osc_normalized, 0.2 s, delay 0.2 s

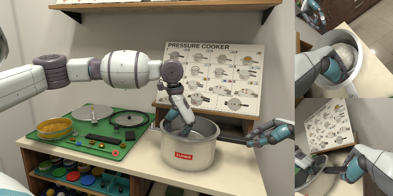R 827 -319 109, -21 80 -57, 97 26 0, 11, tips 23 37 153, 23 80 154, 9 55 78. L 760 -49 70, -11 41 -91, -23 88 42, 1, tips 21 -45 153, 27 -64 153, 5 -69 155. Base. Camera 137 -352 455, 79 52 -32, 56 -83 1

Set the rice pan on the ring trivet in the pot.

[0.000, 0.000, 0.000, 0.000, 0.000, 0.000, 1.00, 0.000, 0.000, 0.000, 0.000, 0.000, 0.000, 0.000, 0.000, 0.000, -0.006, -0.003, -0.002, 0.000, 0.000, 0.000, 1.00, 0.000, 0.000, 0.000, 0.000, 0.000, 0.000, 0.000, 0.000, 0.000, 0.000, 0.000, 0.000]
